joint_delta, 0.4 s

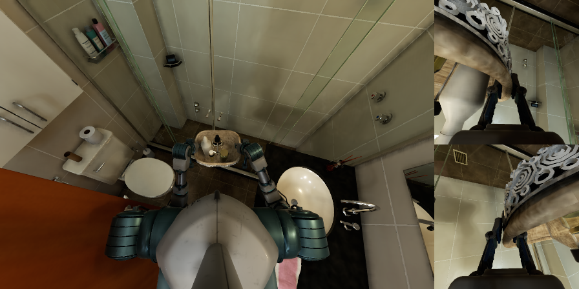R joints 11 13 -22 130 10 -99 27, 448 -126 1021, 57 16 -81, -10 99 12, 18. L joints 7 -5 -12 130 0 -101 9, 450 119 1023, 56 -18 -81, 9 98 -15, 14. Torso joints 497. Base. Head 0 62. Camera 53 1 1782, 47 0 -88, 0 -100 0

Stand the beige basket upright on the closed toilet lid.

R500499502502502499502482 L502499496500495497501486 B509510536 E500500
